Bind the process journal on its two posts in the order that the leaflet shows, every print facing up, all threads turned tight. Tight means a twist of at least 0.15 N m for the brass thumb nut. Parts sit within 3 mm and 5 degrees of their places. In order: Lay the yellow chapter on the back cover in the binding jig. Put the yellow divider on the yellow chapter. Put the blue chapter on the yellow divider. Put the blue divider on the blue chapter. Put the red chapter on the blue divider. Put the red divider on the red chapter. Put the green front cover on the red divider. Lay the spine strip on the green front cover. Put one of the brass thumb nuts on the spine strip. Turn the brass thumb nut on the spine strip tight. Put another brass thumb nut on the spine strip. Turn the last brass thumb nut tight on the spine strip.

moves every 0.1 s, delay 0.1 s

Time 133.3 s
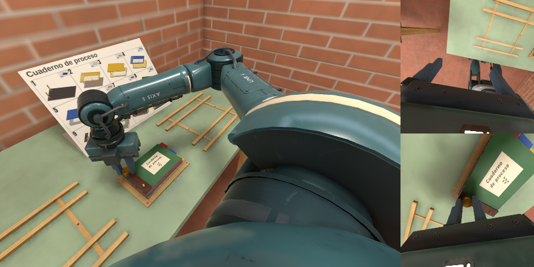C543 R447604322500600500600500493024e514544355 L406538211500600500558500581110e419497138 E446543

R500501500500559499500
R500501500500559499500
R500501500500559499500e500501500
R500501500500559500500
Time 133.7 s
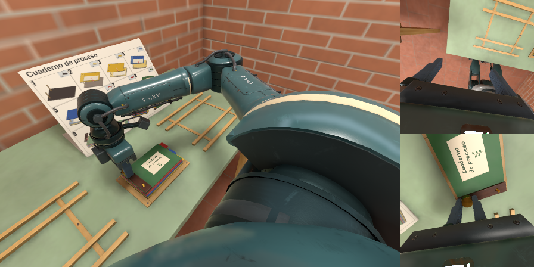C543 R447604322500600500557500418024e514545355 L406538211500600500558500581110e419497138 E446543

R500501500500559500500
R500501500500559499500
R500501500500559499500e499499500
R500501500500559499500
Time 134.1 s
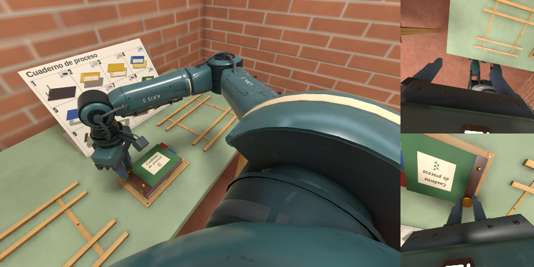C543 R447604322500600500472500404024e514546355 L406538211500600500558500581110e419497138 E446543

R500501500500559500500
R500501500501559499500
R500501500500560499500
R500501500500559500500
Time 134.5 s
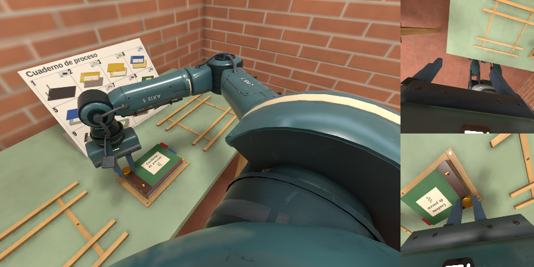C543 R447604322500600500408500461024e514547355 L406538211500600500558500581110e419497138 E446543

R500501500500559499500
R500501500500559499500e500501500
R500501500500553499500
R500501500500544499500
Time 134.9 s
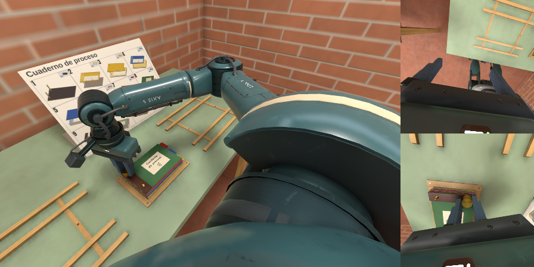C543 R447604322500600499412500547024e514548355 L406538211500600500558500581110e419497138 E446543

R500501500500530499500
R500501500500514500500
hold
hold
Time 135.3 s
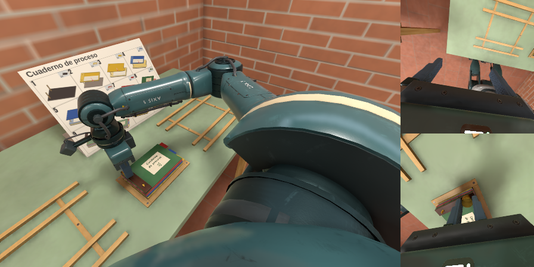C543 R447604322500600500434500575024e514548355 L406538211500600500558500581110e419497138 E446543

R500501500500499500510
R500501500500499500508
hold
R500500500
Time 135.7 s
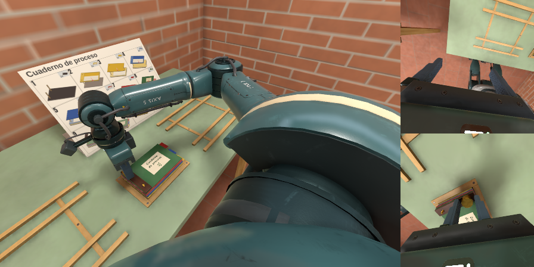C543 R447604322500600500434500575032e514549355 L406538211500600500558500581110e419497138 E446543

R500500500500498500500
R500500500500485500500
R500500500500470500500
R500500500500456500500
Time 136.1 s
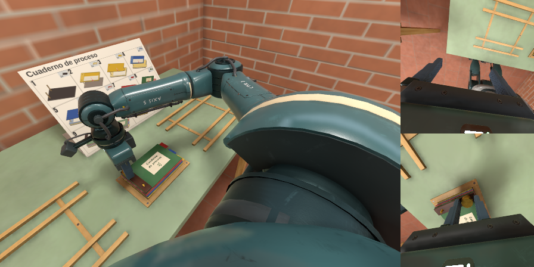C543 R447604322500600500423500564032e514548355 L406538211500600500558500581110e419497138 E446543

R500500500500446500500e500494501
R500500500500442500500
R500499500500441501500
R500500500500441500500
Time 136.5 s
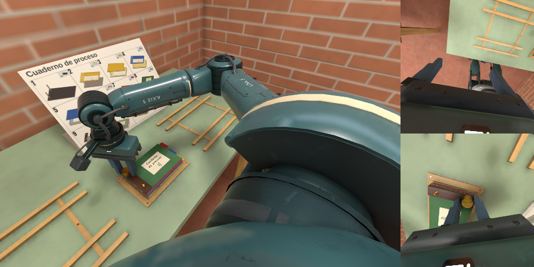C543 R447604322500600500401500488032e514547355 L406538211500600500558500581110e419497138 E446543

R500500500500441500500
R500500500499441500500
R500500501499441500500
R500500501500441501500e499495500
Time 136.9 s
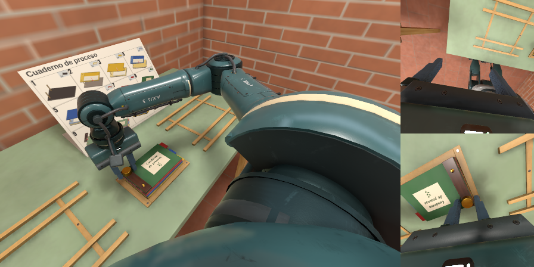C543 R447604322500600499456500410032e514546355 L406538211500600500558500581110e419497138 E446543

R500500500500441501500
R500499500500441501500
R500500500500441500500
R500500500500441500500
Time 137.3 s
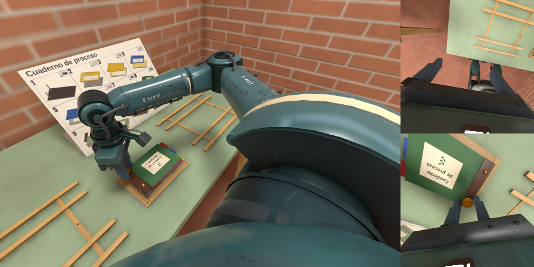C543 R447604322500600500533500405032e514545355 L406538211500600500558500581110e419497138 E446543

R500500499499441500500e499496500
R500500500499441500500
R500499500500441501500
R500500500500442501500
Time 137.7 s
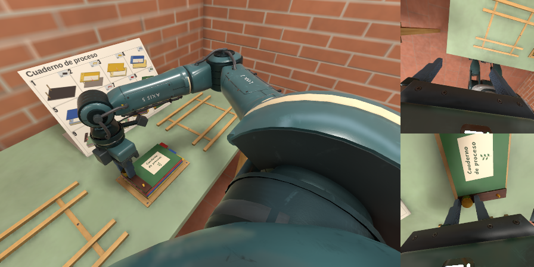C543 R447604322500600500594500466032e514544355 L406538211500600500558500581110e419497138 E446543

R500500500500441500500
R500500500500441500500e499496500
R500500500500441500500
R500500500500441500500
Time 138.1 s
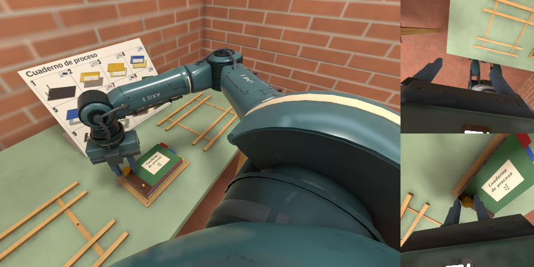C543 R447604322500600500585500552032e514543355 L406538211500600500558500581110e419497138 E446543

R500500500500441500500
R500500500500441500500
R500500500500443500500
R500500500500451500500e499497500
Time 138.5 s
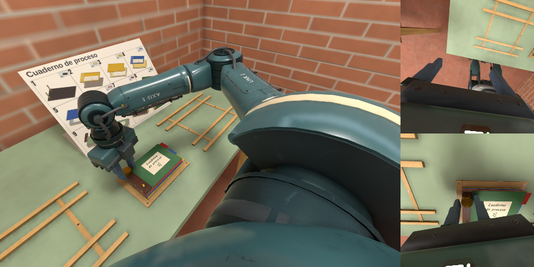C543 R447604322500600500513500599032e514543355 L406538211500600500558500581110e419497138 E446543

R500500500499462500485
R500500500499479500500
R500499500500493500500
R500500500
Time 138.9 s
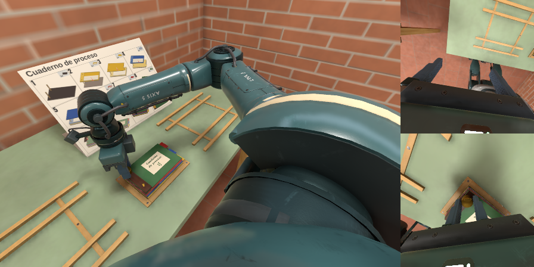C543 R447604322500600499467501595024e514542355 L406538211500600500558500581110e419497138 E446543

R500500500500503500500
R500500500500515500500
R500500500500530500490
R500500500501544500500
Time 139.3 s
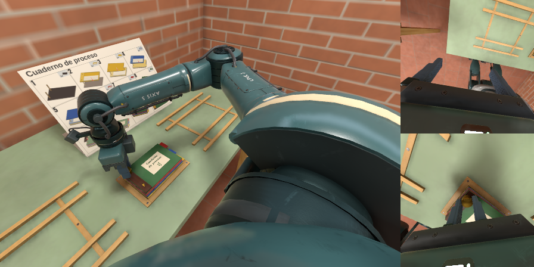C543 R447604321500600499482501598024e514542355 L406538211500600500558500581110e419497138 E446543

R500500500501554500500e500500500
R500501500500558500500
R500501501500559500500
R500501501500560499500
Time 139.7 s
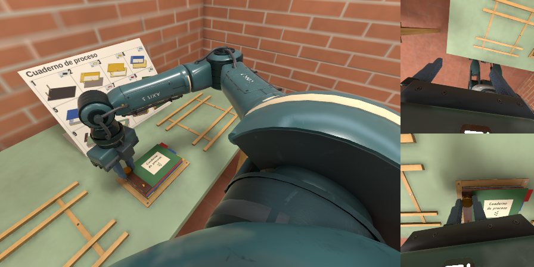C543 R447604322500600500567501574024e514543355 L406538211500600500558500581110e419497138 E446543

R500501501500560499500e499498500
R500501500500559499500
R500501500501558499500
R500501500501559499500
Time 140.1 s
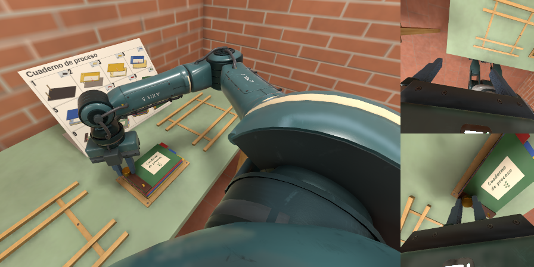C543 R447604322500600499600500504024e514543355 L406538211500600500558500581110e419497138 E446543

R500501500500559500500
R501501500500559500500
R501501500500559499500
R501501500500559499500e500500500
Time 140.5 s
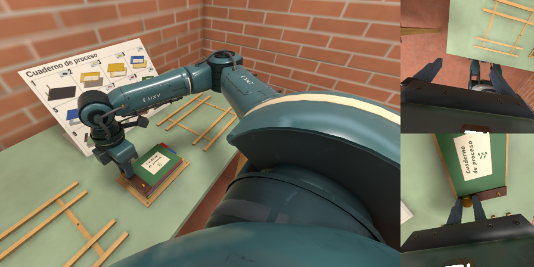C543 R447604322499600500567500425024e514545355 L406538211500600500558500581110e419497138 E446543

R501501500500559499500
R501501500500559499500
R501501500500560499500
R501501500500559499500
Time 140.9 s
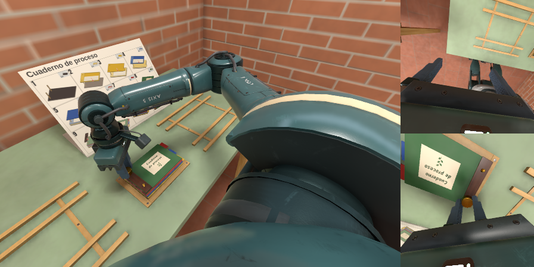C543 R447604322500600500472500404024e514546355 L406538211500600500558500581110e419497138 E446543

R500501500500559499500e499500500
R500501500500559499500
R500501500500559499500
R500501500500559499500
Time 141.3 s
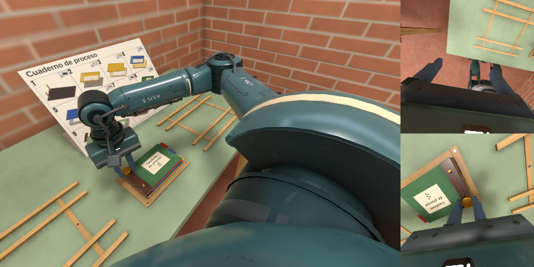C543 R447604322500600499408500462024e514547355 L406538211500600500558500581110e419497138 E446543

R500501500500559499500
R500501500501559499500
R500501500501557499500e499499500
R500501500500549500500
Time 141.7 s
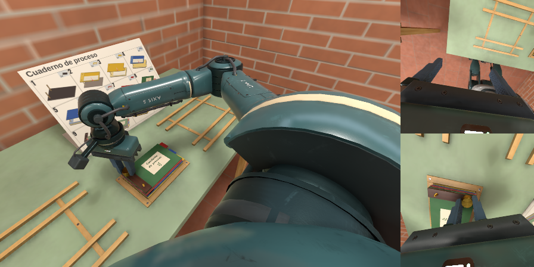C543 R447604322500600500407500537024e514548355 L406538211500600500558500581110e419497138 E446543

R500501500500538500500
R500501500500522500500
hold
hold
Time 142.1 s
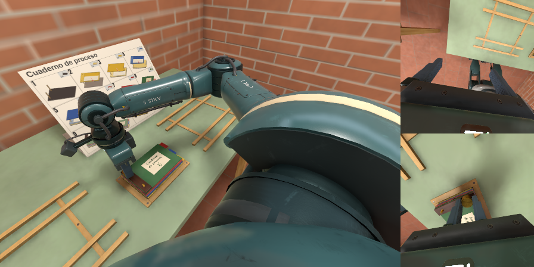C543 R447604322500600500434500575024e514548355 L406538211500600500558500581110e419497138 E446543

hold
R500501500500500500510
R500501500500500500508
hold
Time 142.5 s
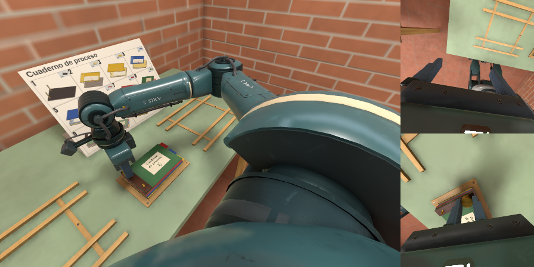C543 R447605322500600500434500575032e514548355 L406538211500600500558500581110e419497138 E446543

hold
R499499500500491500500
R499500500500477500500
R500500500500463500500
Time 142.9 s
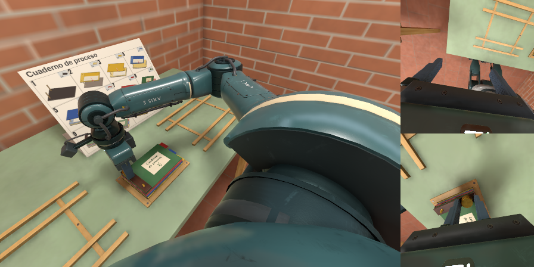C543 R447605322500600500423500564032e514548355 L406538211500600500558500581110e419497138 E446543

R500500500500451500500
R500499500499443500500
R500500500499441500500
R500500500500441501500e501494501
